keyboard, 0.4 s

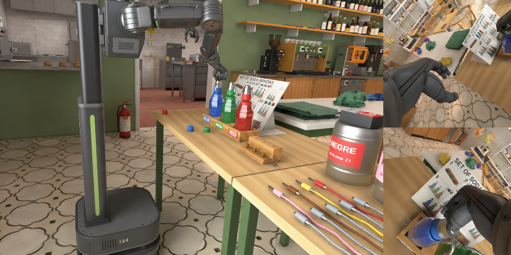R 160 147 1439, 0 100 0, 83 0 55, 0, tips 17 37 67, 15 36 103, 5 36 62, -9 34 56, -19 32 50. L -7 -81 1776, 0 100 -1, -100 0 5, 44, tips 13 -11 104, 20 -68 106, 6 -67 105, -9 -34 56, -18 -33 50. Base. Camera 1123, 1 28 96, 100 -5 0

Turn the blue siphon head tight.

R> d19 f1 s44 index -1 3 1
